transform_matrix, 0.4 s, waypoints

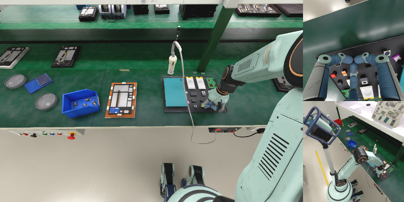R 427 -84 19, 0 0 -100, 63 78 1, 6, tips 0 -11 133, 10 5 133, -10 6 133. Base. Head 5 58. Camera 50 216 636, 53 5 -85, 9 -100 0
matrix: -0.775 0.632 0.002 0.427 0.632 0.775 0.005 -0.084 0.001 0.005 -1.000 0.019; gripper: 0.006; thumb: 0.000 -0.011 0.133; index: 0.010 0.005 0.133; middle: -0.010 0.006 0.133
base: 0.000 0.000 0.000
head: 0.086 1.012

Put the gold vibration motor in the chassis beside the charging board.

matrix: -0.778 0.628 0.003 0.425 0.628 0.778 0.005 -0.082 0.001 0.006 -1.000 0.046; gripper: 0.000; thumb: 0.000 -0.008 0.131; index: 0.005 0.003 0.130; middle: -0.005 0.003 0.130
